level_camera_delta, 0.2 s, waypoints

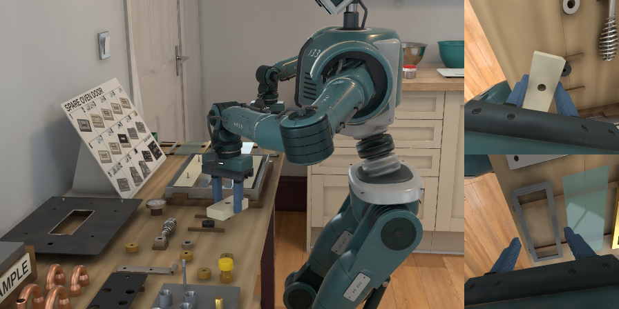R 105 510 1935, -1 100 1, -99 -1 15, 78. L -21 499 1302, -1 100 0, -82 -1 58, 44. Base. Camera 558, -1 28 96, 100 2 0

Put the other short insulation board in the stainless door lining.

R500500500500500500500 L490483556500536500491 B500500500
